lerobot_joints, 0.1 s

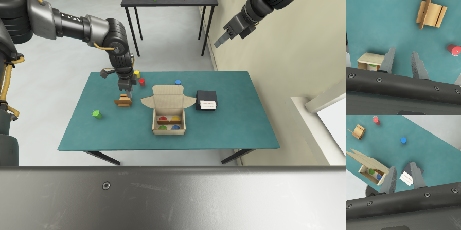R joints 127 35 -122 102 -45 15 118, 611 -187 425, 36 35 -86, 71 -70 1, 30. L joints 105 18 -128 95 -62 10 73, 545 218 199, 0 10 -99, 100 -1 0, 35. Torso joints 817. Base. Head 0 60. Camera 116 -1 715, 50 0 -87, 0 -100 0
{"right_j1.pos": 126.8, "right_j2.pos": 34.8, "right_j3.pos": -121.5, "right_j4.pos": 102.3, "right_j5.pos": -45.5, "right_j6.pos": 14.8, "right_j7.pos": 117.9, "right_grip.pos": 28, "left_j1.pos": 105.3, "left_j2.pos": 18.5, "left_j3.pos": -127.6, "left_j4.pos": 95.0, "left_j5.pos": -62.3, "left_j6.pos": 10.3, "left_j7.pos": 73.2, "left_grip.pos": 31, "t1.pos": 816.8, "forward.pos": 0.0, "left.pos": 0.0, "turn_left.pos": 0.0, "pan.pos": -0.1, "tilt.pos": 60.3}

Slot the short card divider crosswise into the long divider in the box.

{"right_j1.pos": 126.8, "right_j2.pos": 34.8, "right_j3.pos": -121.5, "right_j4.pos": 102.3, "right_j5.pos": -45.5, "right_j6.pos": 14.8, "right_j7.pos": 117.8, "right_grip.pos": 28, "left_j1.pos": 98.8, "left_j2.pos": 17.7, "left_j3.pos": -127.4, "left_j4.pos": 85.5, "left_j5.pos": -65.6, "left_j6.pos": 6.5, "left_j7.pos": 65.9, "left_grip.pos": 31, "t1.pos": 816.4, "forward.pos": 0.0, "left.pos": 0.0, "turn_left.pos": 0.0, "pan.pos": 0.0, "tilt.pos": 60.3}
